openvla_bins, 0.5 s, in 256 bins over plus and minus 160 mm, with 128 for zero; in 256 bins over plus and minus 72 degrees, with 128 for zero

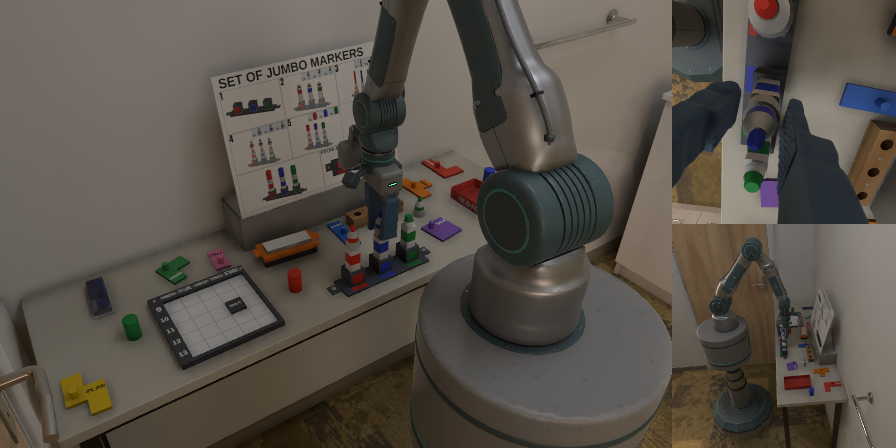R 83 0 1185, 2 83 56, -41 -50 76, 36. Base. Camera 784, -2 -82 -57

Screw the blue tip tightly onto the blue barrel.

121 134 119 126 42 70 102 128 128 128
